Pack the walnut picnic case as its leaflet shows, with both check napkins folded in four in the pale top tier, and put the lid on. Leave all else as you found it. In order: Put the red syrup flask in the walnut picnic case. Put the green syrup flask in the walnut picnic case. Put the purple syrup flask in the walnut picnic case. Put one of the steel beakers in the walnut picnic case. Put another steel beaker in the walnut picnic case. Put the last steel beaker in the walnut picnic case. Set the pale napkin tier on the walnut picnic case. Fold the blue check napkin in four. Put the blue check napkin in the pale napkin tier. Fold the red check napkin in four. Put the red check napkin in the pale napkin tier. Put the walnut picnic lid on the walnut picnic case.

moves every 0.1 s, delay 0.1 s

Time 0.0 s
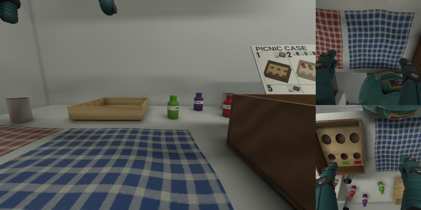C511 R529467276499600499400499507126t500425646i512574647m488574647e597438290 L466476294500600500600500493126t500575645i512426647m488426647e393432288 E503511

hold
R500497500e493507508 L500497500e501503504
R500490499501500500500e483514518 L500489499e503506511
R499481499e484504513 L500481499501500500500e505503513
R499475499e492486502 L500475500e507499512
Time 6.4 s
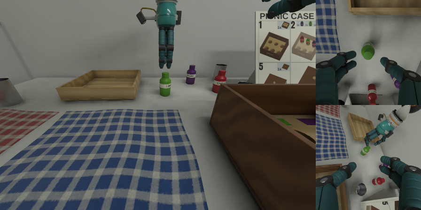C530 R548485313437553557526445579050t500466645i512533646m488533646e640463230 L507517353500600500502500600050t500534646i512467647m488467647e452459302 E500530

R491497497488503513500e499497503
R489496496485505516500
R487494496482507520500
R485493496478508523500e499501506
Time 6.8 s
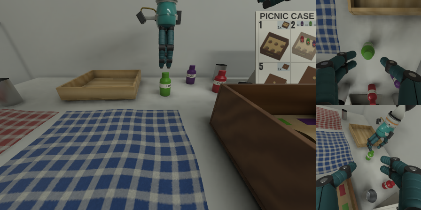C530 R544484311430549552538464585050t500466645i512533646m488533646e639463231 L507517353500600500502500600050t500534646i512467647m488467647e452459302 E500530

R485490497474508526500e499501506
R485487498470509528500e499503506
R486485500466511530500e499504507
R487483503463511532500e498500508
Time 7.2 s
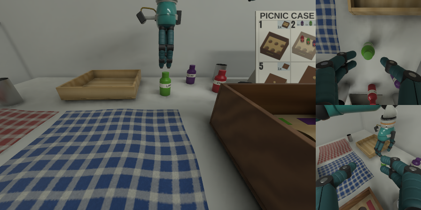C530 R537479310419539545553516583050t500466645i512533646m488533646e639463233 L507517353500600500502500600050t500534646i512467647m488467647e452459302 E500530

R488483506460512533500
R491482511457513534500 L500500500
R495482515454513536500e498502509
R498483519452513536500e498499509
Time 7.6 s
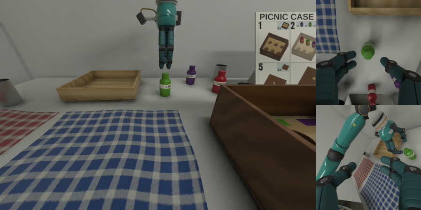C530 R532472313412521542540580544050t500466645i512533646m488533646e638464237 L507517353500600500502500600050t500534646i512467647m488467647e452459302 E500530

R501485523451514536500
R504490526449514537500
R507495529448514537500
R510500531448515537500
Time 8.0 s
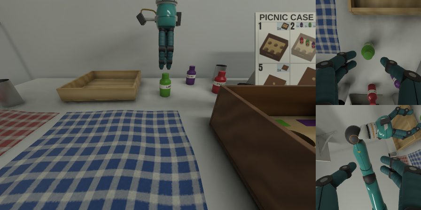C530 R533466323414505551488595471050t500466645i512533646m488533646e637464241 L507517353500600500502500600050t500534646i512467647m488467647e453459302 E500530

R512505531448516537500
R514512530449516536500
R516517528450516535500
R516521525452517534500
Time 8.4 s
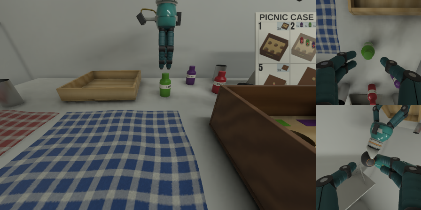C530 R538468336425504566437529428050t500466645i512533646m488533646e636463246 L507517353500600500502500600050t500534646i512467647m488467647e453459302 E500530

R516525522454518532500
R514528517456518530500e497496508
R514529513459519529500e497494507
R514529509462519526500e497494506
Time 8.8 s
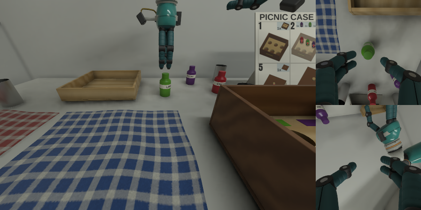C530 R545479346438520576427449454050t500466645i512533646m488533646e634461249 L507517353500600500502500600050t500534646i512467647m488467647e452459302 E500530

R512525506466518523500e497492505
R510529502468517521500e497495506
R509523500472517519500e498495504
R508525497474515516500e498498504
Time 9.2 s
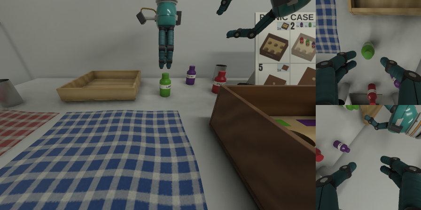C530 R551491349448539576449415509050t500466645i512533646m488533646e633458251 L507516353500600501502499600050t500534646i512467647m488467647e452459302 E500530

R506515497479513513500e498495503
R505516496483511510500e498496503
R503512497487509508500
R503508498490506505500
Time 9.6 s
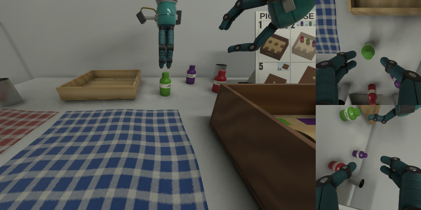C530 R554500347454553571473415545050t500466645i512533646m488533646e632457253 L507517353500600500502500600050t500534646i512467647m488467647e452459302 E500530

R502507498494503503500
R501501499498502501500
hold
hold
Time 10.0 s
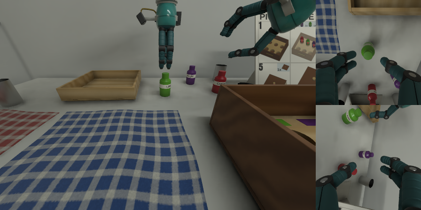C530 R555503346455557569481419555050t500466645i512533646m488533646e632457253 L507517353500600500502500600050t500534646i512467647m488467647e452459302 E500530

R500502503496501499500
R501504506492504497500
R503506507488506495500
R503507508486506494500
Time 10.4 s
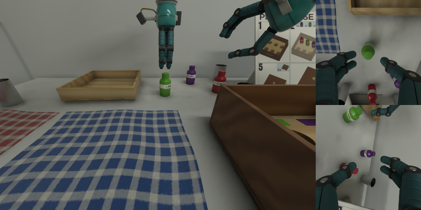C530 R555504348458562566481423560050t500466645i512533646m488533646e631457256 L507517353500600500502500600050t500534646i512467647m488467647e452459302 E500530

R503507509485507494500
R503507509485507494500
R504507509485507494500
R504508509485507494500
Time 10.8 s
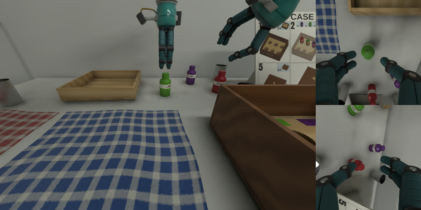C530 R557507351470578554482439577050t500466645i512533646m488533646e626458265 L507517353500600500502500600050t500534646i512467647m488467647e452459302 E500530

R503508509485507494500
R503508509485507494500e479496524
R503508509485507494500e477497524
R503507509485507494500
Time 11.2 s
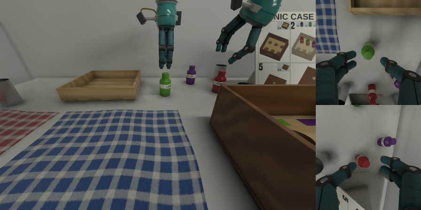C530 R558511354482591537487460591050t500466645i512533646m488533646e618457275 L507517353500600500502500600050t500534646i512467647m488467647e452459302 E500530

R503507509485507494500
R504509509485507493500
R503508509486507494500
R503507508487507494500
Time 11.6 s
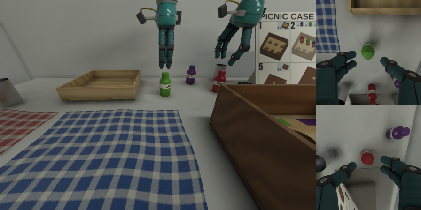C530 R560514357493598516494483598050t500466645i512533646m488533646e606458286 L507517353500600500502500600050t500534646i512467647m488467647e452459302 E500530

R502505507490505495500
R501504504493503497500
R501502502
hold
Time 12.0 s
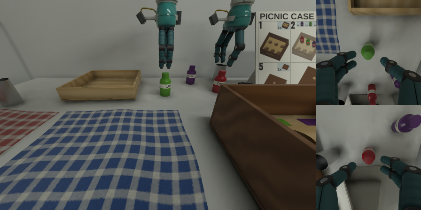C530 R561517359499600500501500600050t500466645i512533646m488533646e596459292 L507517353500600500502500600050t500534646i512467647m488467647e452459302 E500530

hold
hold
R502512500500500499500t500505500i500495500m500495500 L502512500t500495500i500506500m500506500
R503524500 L504524500500500499500
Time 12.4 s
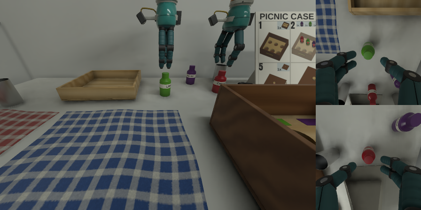C530 R561517360500600500501500600050t500466645i512533646m488533646e595459293 L507517353500600500502500600050t500534646i512467647m488467647e452459302 E500530

R502527500t500505500i500495500m500495500 L503527500t500495500i500506500m500506500
R501521501t500505500i500495500m500495500 L501520500t500494500i500506500m500506500
R500512500t500505500i500495500m500495500 L500512500t500494500i500506500m500506500
Rt500505500i500495500m500495500 Lt500494500i500506500m500506500
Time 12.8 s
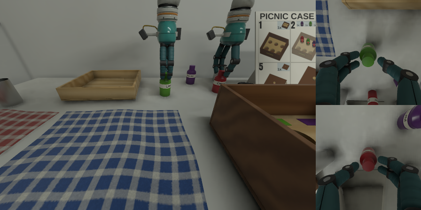C530 R562527360501600500501500600037t500473645i512527646m488527646e595464293 L508527353500600500502500600035t500527646i512475647m488475647e453464302 E500530

Rt500505500i500495500m500495500 Lt500494500i500506500m500506500
Rt500505500i500495500m500495500 Lt500494500i500506500m500506500
Rt500505500i500495500m500495500 Lt500494500i500506500m500506500
Rt500505500i500495500m500495500 Lt500494500i500506500m500506500
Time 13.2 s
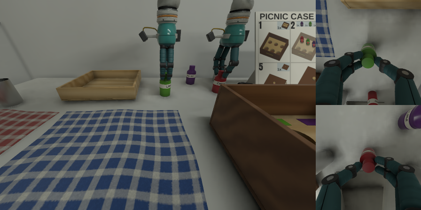C530 R562527360500600500501500600025t500479645i512521646m488521646e595465293 L508528353500600500502500600020t500520646i512482647m488482647e453465302 E500530

Rt500505500i500495500m500495500 Lt500499500i500506500m500503500
Rt500499500i500495500m500495500 Lt500495498i500504498m500504498
Rt500499500i500501500m500495500 L500501500t500491496i500506497m500506497
Rt500505498i500498499m500499499 Lt500487495i500508496m500508497
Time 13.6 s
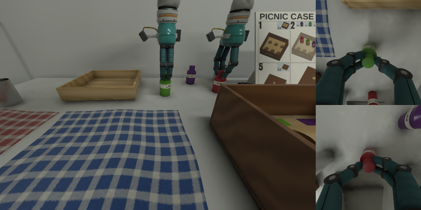C530 R562527360500600500501500600019t500480646i512517647m488516647e595465293 L508528353500600500502500600018t500519646i512484647m488484647e453465302 E500530

Rt500510497i500496499m500498499
Rt500511497i500494498m500497498 Li500509497m500509497
Rt500508497m500495498
Ri500493498m500494498
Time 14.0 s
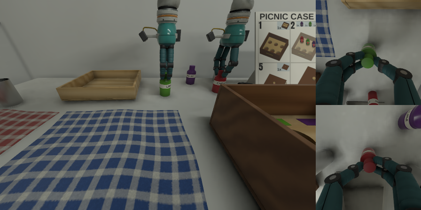C530 R562527360500600500501500600017t500483645i512518647m488516646e595465293 L508528353500600500502500600016t500518646i512484647m488484647e453465302 E500530

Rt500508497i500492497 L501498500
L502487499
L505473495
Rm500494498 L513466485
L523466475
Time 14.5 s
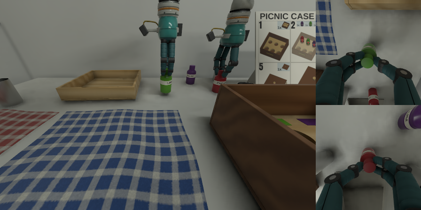C530 R562527360500600500501500600016t500483645i512517647m488516646e595465293 L509522352500600500502500600016t500517646i512484647m488484647e453462302 E500530

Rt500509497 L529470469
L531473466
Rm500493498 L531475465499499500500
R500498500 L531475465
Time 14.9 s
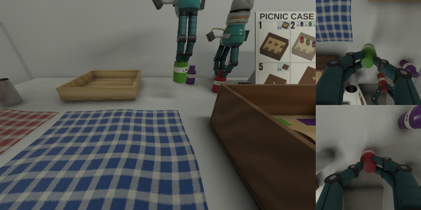C530 R562527360500600500501500600016t500483645i512517646m488516646e595465293 L520509339500600500502500600016t500517646i512484647m488484647e456454301 E500530

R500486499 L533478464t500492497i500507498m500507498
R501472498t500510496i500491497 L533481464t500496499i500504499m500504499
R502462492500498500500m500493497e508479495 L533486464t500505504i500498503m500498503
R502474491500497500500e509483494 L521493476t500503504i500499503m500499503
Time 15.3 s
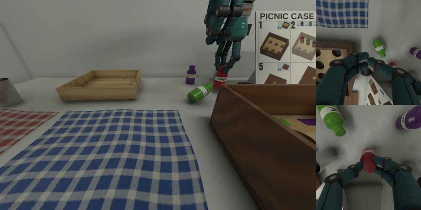C530 R562521359500600500501500600016t500483645i512517646m488516646e596462292 L534499323500600500501500600000t500506641i512493644m488493644e464448298 E500530

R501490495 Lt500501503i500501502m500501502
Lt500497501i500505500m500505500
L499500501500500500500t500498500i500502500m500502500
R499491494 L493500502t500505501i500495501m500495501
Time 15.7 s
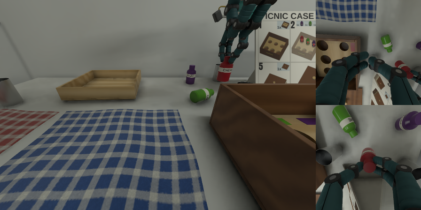C530 R563515357500600500498500600016t500483645i512517646m488516646e598457291 L539497317500600500501500600000t500508646i512493647m488493647e468447297 E500530

R497479485 L482499505t500521502i500478502m500478502
R493469475 L472499509t500532501i500465501m500468501
R490466466500501500500 L466499510t500530499i500472499m500468499
R489469458 L470500509t500520498i500479498
